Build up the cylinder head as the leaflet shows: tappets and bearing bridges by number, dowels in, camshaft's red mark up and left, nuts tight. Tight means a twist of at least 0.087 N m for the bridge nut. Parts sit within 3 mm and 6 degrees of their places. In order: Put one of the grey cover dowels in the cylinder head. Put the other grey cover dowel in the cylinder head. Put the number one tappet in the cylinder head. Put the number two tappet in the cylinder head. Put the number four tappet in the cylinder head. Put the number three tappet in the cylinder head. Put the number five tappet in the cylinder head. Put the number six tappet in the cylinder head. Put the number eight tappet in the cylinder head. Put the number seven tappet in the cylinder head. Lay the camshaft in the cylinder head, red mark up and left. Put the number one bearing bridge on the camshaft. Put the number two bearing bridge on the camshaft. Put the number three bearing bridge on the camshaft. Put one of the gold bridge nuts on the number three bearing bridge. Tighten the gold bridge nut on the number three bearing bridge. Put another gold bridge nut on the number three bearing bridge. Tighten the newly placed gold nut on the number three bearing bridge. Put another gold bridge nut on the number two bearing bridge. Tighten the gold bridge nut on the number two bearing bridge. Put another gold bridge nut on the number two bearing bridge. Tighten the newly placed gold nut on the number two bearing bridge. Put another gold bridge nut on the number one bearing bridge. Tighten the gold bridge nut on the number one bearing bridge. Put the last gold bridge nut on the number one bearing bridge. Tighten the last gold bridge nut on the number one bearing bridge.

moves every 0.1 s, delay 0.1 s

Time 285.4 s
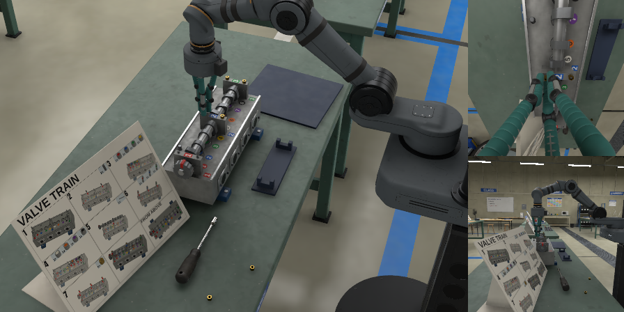C542 R478788624500600500592500539008e533701607

R500500500500529500500
R500500500500542500500
R500500500500551500500
R500500500500556500500e497502493
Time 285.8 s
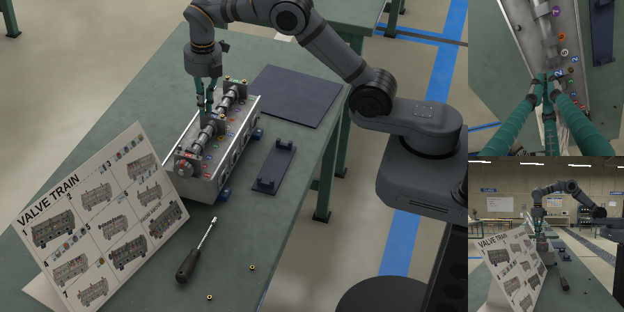C542 R478788624500600500600500500008e533701606

R500500500500557500500
R500499500500556500500
R500499500500556500500
R500499500500557500500
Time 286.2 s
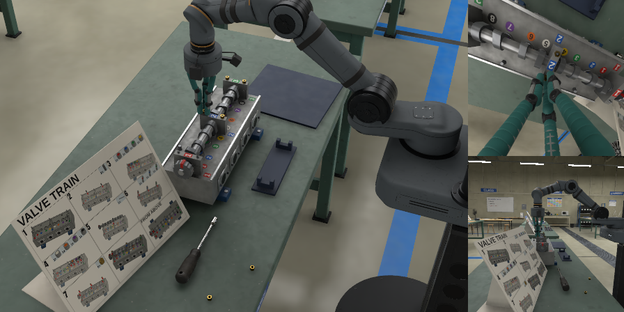C542 R478788624500600500565500424008e532702603

R500499500500557500500
R500499500500556500500
R500499500500556500500
R500499500500556500500
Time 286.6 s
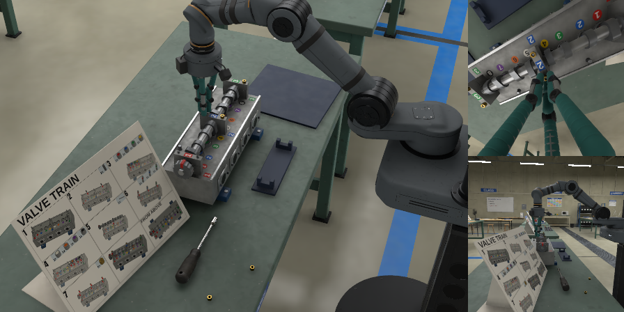C542 R478788624500600500484500401008e532703602

R500500500500557500500e499507493
R500500500500557500500
R500500500500556500500
R500500500500556500500
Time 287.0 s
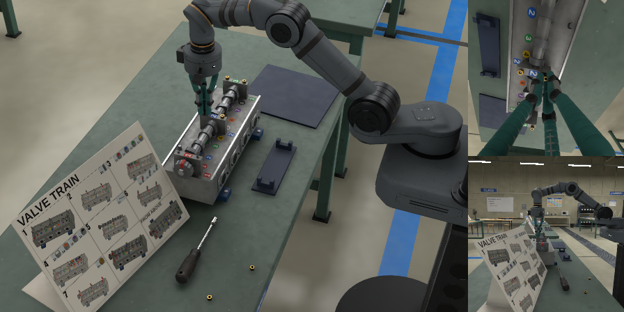C542 R478788624501600499409500459008e531707599

R500500500501557500500
R500499500501556500500
R500499500500556500500
R500499500500556500500
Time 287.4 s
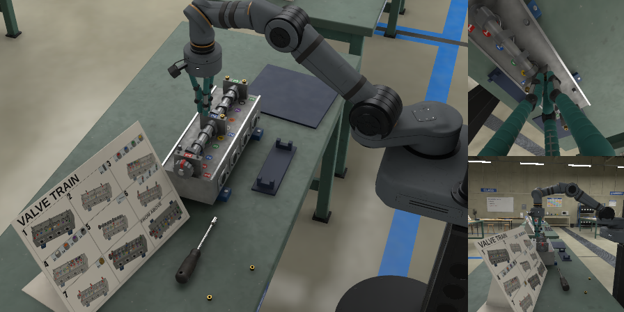C542 R478788624500600500410500543008e531709598

R500499500500556500500e498510497
R500499500500557500500
R500499500501555500500
R500499500500543500500
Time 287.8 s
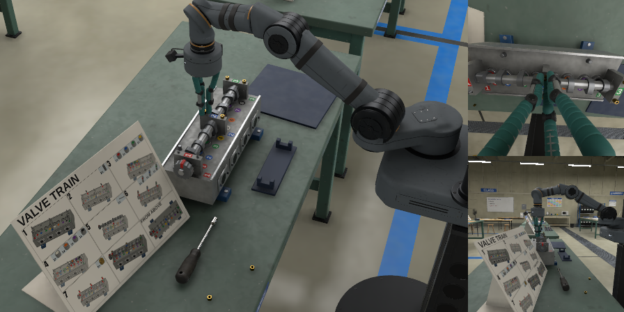C542 R478788624500600500474501597008e530713596

R500499500500529500500
R500499500500515500500
hold
hold
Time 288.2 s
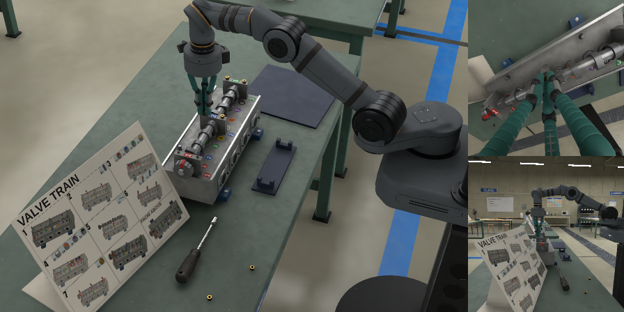C542 R478788624500600500511500599008e530714596

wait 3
R500498500
hold
hold
R500498500500500500510
R500498500500500500508
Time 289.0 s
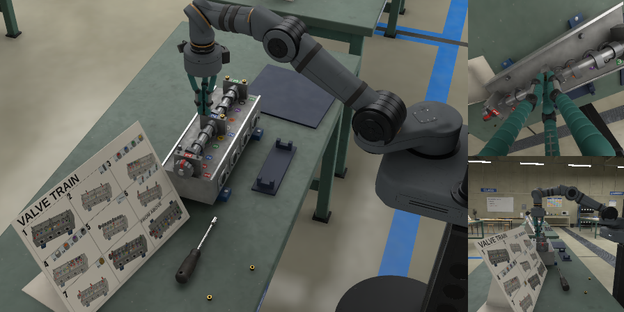C542 R478788624500600499511501599008e530714596

hold
R501501500
R501501500500493500500
R500500500500479500500
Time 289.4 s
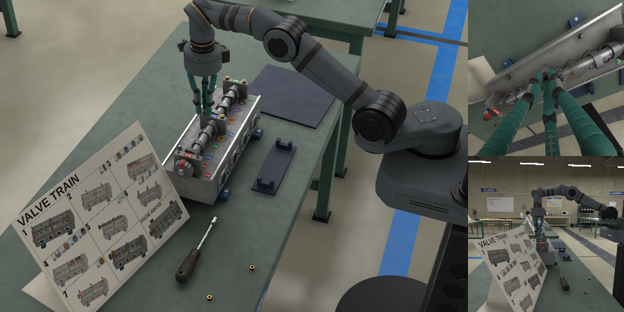C542 R478788624500600499510500600016e530713596

R500500500500464500500
R500500500500452500500
R500500500500446500500
R500500500500444500500e500495502
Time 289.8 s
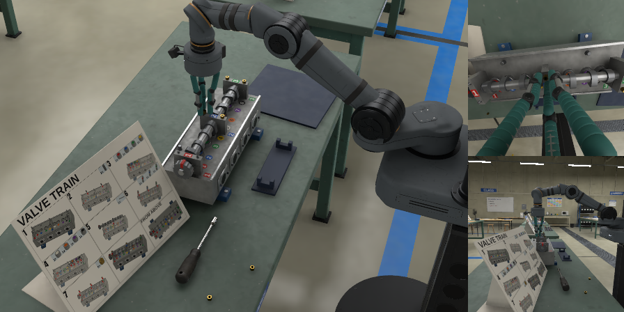C542 R478788624501600500452500588016e530710597

R500500500500443500500
R500500499500443500500
R500500500500444500500
R500500501499444500500
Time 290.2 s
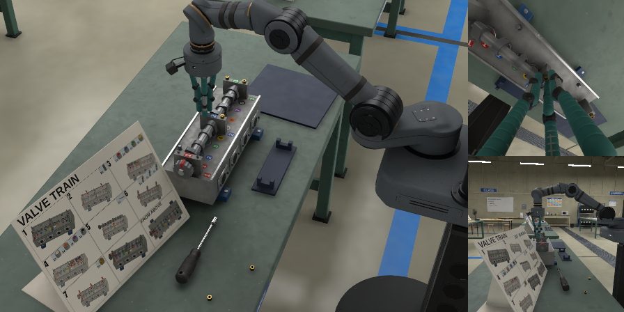C542 R478788624501600500405501530016e531708598

R500500500499443500500
R500499500500443500500
R500500499500444500500
R500500500499444500500
